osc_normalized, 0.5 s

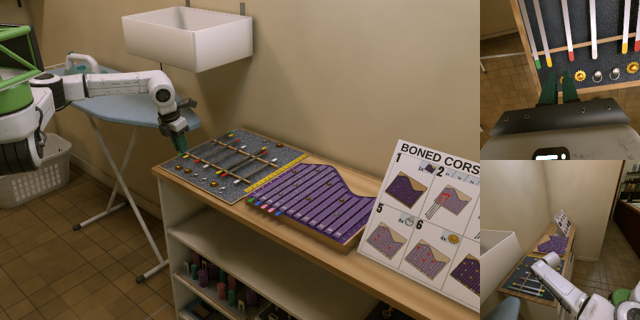R 879 -93 77, 22 -9 -97, -37 -93 0, 15. Base. Camera -269 -798 752, 81 34 -48, 38 -93 -3

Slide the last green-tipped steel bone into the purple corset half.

[0.112, 0.230, -0.100, 0.000, 0.000, 0.000, 0.69, 0.000, 0.000, 0.000]
